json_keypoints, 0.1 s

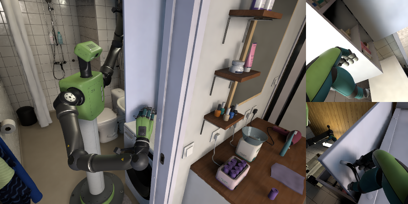R 536 -277 1273, -5 99 -12, -12 11 99, 46, tips 14 18 127, 23 78 129, 3 80 129, -14 85 126, -31 86 110. L 307 253 1591, 19 -9 -98, -86 47 -21, 79, tips 15 0 124, 21 -93 126, 4 -94 125, -12 -94 122, -28 -97 106. Camera 695 -925 1695, -17 87 -46, 97 22 6
{"right": {"points": [541.4, -396.4, 1287.4, 539.7, -280.9, 1241.0, 531.9, -273.7, 1305.9], "thumb": [14.5, 18.4, 127.4], "index": [23.0, 78.2, 129.4], "middle": [3.1, 80.2, 129.3], "ring": [-14.0, 84.9, 126.2], "little": [-30.7, 85.5, 109.9]}, "left": {"points": [285.2, 263.9, 1708.1, 265.1, 276.5, 1580.5, 349.8, 229.5, 1600.9], "thumb": [15.3, 0.4, 124.4], "index": [21.0, -93.3, 125.5], "middle": [4.0, -94.0, 125.3], "ring": [-12.5, -94.1, 121.6], "little": [-28.1, -96.6, 106.2]}}

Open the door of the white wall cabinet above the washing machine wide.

{"right": {"points": [541.6, -399.2, 1286.8, 542.9, -286.8, 1215.2, 529.6, -273.6, 1329.6], "thumb": [15.1, -13.1, 122.4], "index": [21.0, 109.2, 122.4], "middle": [4.4, 100.9, 126.2], "ring": [-12.0, 102.9, 123.2], "little": [-28.7, 100.5, 104.9]}, "left": {"points": [280.3, 276.4, 1688.0, 285.8, 275.9, 1561.9, 348.1, 237.5, 1588.8], "thumb": [15.3, -11.6, 124.4], "index": [21.0, -82.3, 125.5], "middle": [4.0, -82.0, 125.3], "ring": [-12.5, -82.1, 121.6], "little": [-27.1, -89.6, 109.2]}}
